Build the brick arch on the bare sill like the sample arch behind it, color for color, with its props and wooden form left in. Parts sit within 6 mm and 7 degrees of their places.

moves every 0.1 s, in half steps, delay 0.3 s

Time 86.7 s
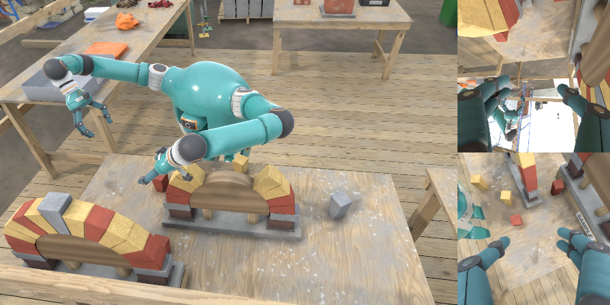C543 R377668466542588476453499412076t500452645i512546647m488546647e336645547 L436666403437570535453503412076t500547645i512454646m488454647e532640426

R565606512514492535500e529502423 L476616473482490462500
R562608509514492535500e537508411 L467612477482488462500
R560614508516492534500e548514400 L463618478484488461500
R555614508516492533500 L457614481485488463500
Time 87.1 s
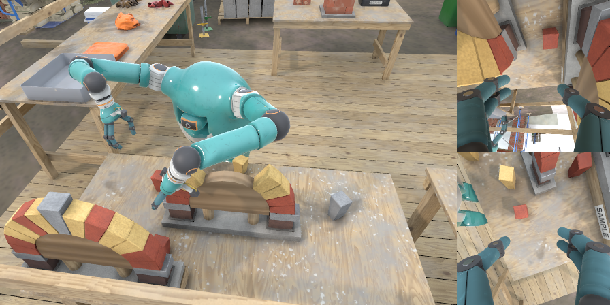C543 R394688469518598489458497409076t500452645i512546647m488546647e340643535 L440689395459588522457503410076t500547645i512454646m488454647e527641425

R551614507515494531500 L459616484485488463500
R545608505514494529500 L461606488485490469500
R535592505510496520500 L474592494489494479500
R523566503504498509500 L485568495494498490500
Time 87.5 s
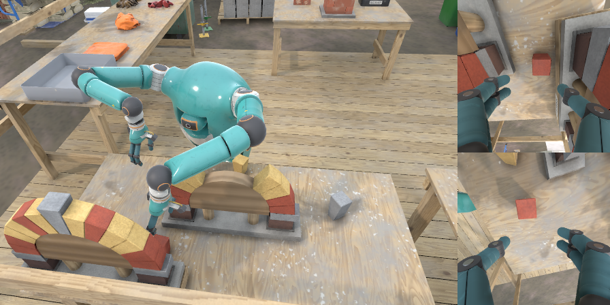C543 R406712471492600501464498407076t500452645i512546647m488546647e350647514 L433714390485598509465503406076t500547645i512454646m488454647e507645421

R512534502 L493536499
R504512500 L498514501
L498502501500500500500
R500500500
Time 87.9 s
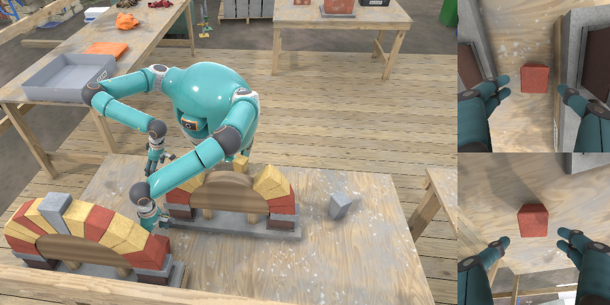C543 R413731472477597508467500406076t500452645i512546647m488546647e362656498 L428734388501600500470500405076t500547645i512454646m488454647e491653421

hold
hold
hold
hold
